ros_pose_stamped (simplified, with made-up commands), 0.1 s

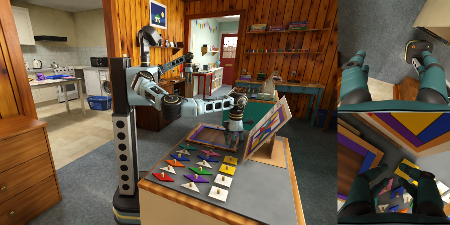R 540 -379 79, 1 0 -100, 16 -99 0, 21, tips 19 -18 131, 19 19 131, -19 18 131, -19 -18 131. L 355 450 260, 0 0 -100, 0 -100 0, 112, tips 19 66 131, 19 -66 131, -19 -66 131, -19 66 131. Base. Camera 274 -1193 504, -6 95 -31, 100 6 0
right_pose: {position: {x: 0.5404, y: -0.3794, z: 0.0787}, orientation: {x: -0.997, y: -0.079, z: -0.005, w: 0.001}}
right_gripper: {position: 0.0209}
right_thumb: {thumb_x: 0.0186, thumb_y: -0.0185, thumb_z: 0.1306}
right_index: {index_x: 0.0186, index_y: 0.0186, index_z: 0.1306}
right_middle: {middle_x: -0.0186, middle_y: 0.0184, middle_z: 0.1311}
right_ring: {ring_x: -0.0186, ring_y: -0.0180, ring_z: 0.1305}
left_pose: {position: {x: 0.3548, y: 0.4496, z: 0.2604}, orientation: {x: 1.000, y: 0.000, z: -0.001, w: 0.000}}
left_gripper: {position: 0.1117}
left_thumb: {thumb_x: 0.0186, thumb_y: 0.0661, thumb_z: 0.1311}
left_index: {index_x: 0.0186, index_y: -0.0661, index_z: 0.1310}
left_middle: {middle_x: -0.0186, middle_y: -0.0661, middle_z: 0.1310}
left_ring: {ring_x: -0.0186, ring_y: 0.0661, ring_z: 0.1310}
base: {forward: 0.0000, left: 0.0000, turn_left: 0.000}

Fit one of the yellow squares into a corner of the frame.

right_pose: {position: {x: 0.5175, y: -0.4138, z: 0.0697}, orientation: {x: -0.999, y: -0.052, z: 0.001, w: 0.001}}
right_gripper: {position: 0.0211}
right_thumb: {thumb_x: 0.0186, thumb_y: -0.0182, thumb_z: 0.1306}
right_middle: {middle_x: -0.0186, middle_y: 0.0185, middle_z: 0.1312}
right_ring: {ring_x: -0.0186, ring_y: -0.0175, ring_z: 0.1304}
left_pose: {position: {x: 0.3550, y: 0.4495, z: 0.2604}, orientation: {x: 1.000, y: 0.000, z: -0.001, w: 0.000}}
base: {forward: 0.0001, left: 0.0001, turn_left: 0.000}
